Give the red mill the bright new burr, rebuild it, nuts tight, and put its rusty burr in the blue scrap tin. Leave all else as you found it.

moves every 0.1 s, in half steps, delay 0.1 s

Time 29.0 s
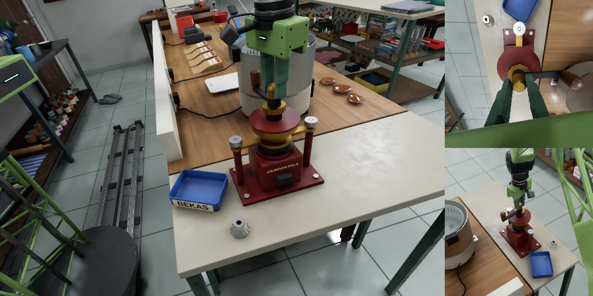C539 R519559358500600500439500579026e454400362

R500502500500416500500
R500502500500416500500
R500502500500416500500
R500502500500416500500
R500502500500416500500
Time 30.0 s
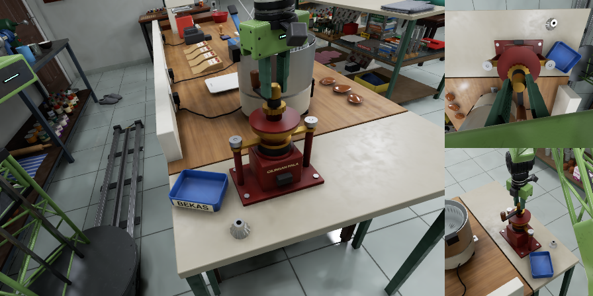C539 R519559358500600500420500441026e454400362

R500502500500416500500
R500502500500416500500
R500502500500426500500
R500502500500458500500
hold
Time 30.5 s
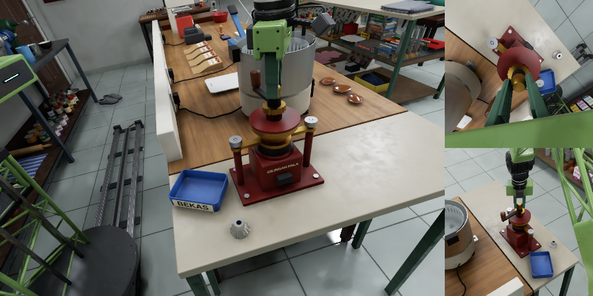C539 R519559358500600500471500404026e454400362

R500502500500498500500
hold
hold
R500502500500500500510
hold
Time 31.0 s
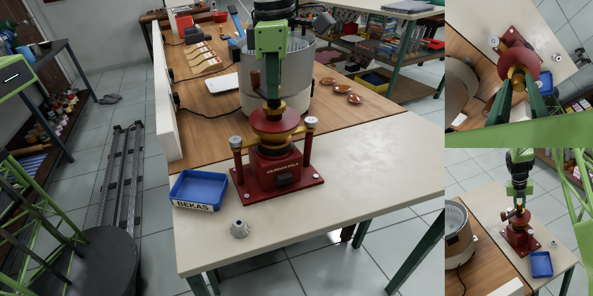C539 R519559358500600500473500404027e454400362

hold
hold
R500500500500512500500
R500500500500542500500
R500500500500570500500
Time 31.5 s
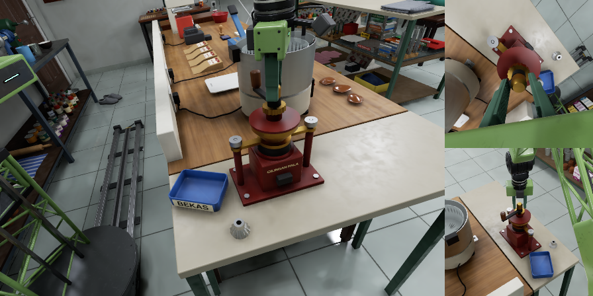C539 R519559358500600500460500408036e454400362

R500500500500582500500
R500500500500584500500
R500500500500582500500
R500500500500582500500
R500500500500584500500
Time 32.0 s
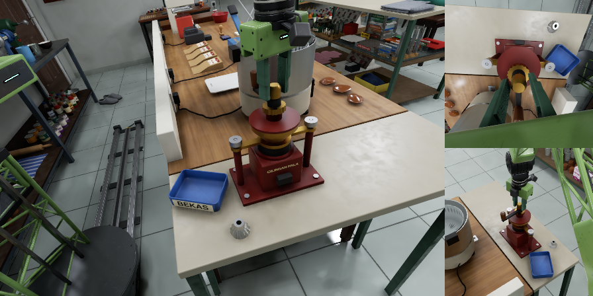C539 R519559358500600500408500461036e454400362

R500500500500584500500
R500500500500582500500
R500500500500582500500
R500500500500584500500
R500500500500584500500
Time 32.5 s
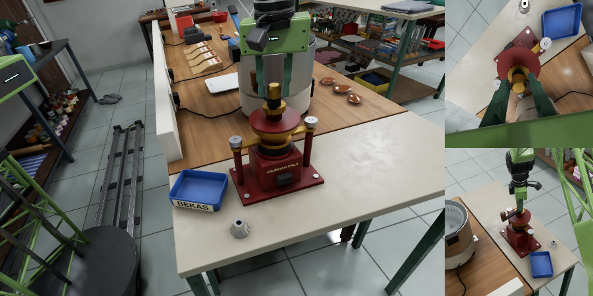C539 R519559358500600500407500537036e454400362

R500500500500584500500
R500500500500584500500
R500500500500582500500
R500500500500582500500
R500500500500584500500
